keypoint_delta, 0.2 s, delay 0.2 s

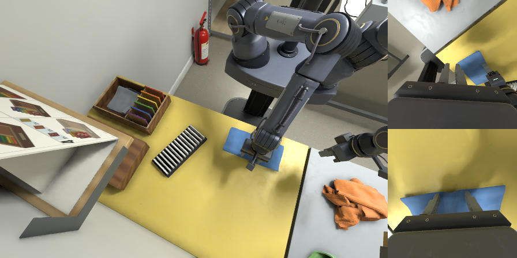R 218 787 221, 0 100 0, -90 0 44, 61. L 449 649 196, -14 98 16, -92 -7 -39, 14. Base. Camera 801, -4 91 42, 100 4 0

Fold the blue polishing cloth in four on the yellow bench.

R500501501494499502507500496 L500500500 B500500500
